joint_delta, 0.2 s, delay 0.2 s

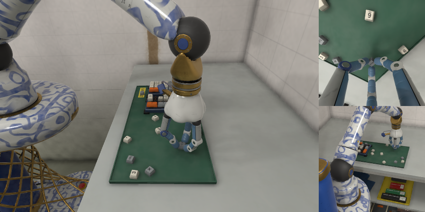R joints 8 47 -13 78 11 57 -28, 594 -153 40, -1 -1 -100, 100 10 -1, 15, tips 0 -16 147, 13 7 147, -13 7 147. Torso joints 496. Base. Camera 554 -497 372, -4 84 -54, 100 3 -3

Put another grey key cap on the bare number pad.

R476469500520493510516486t500502500i496498498m505498498
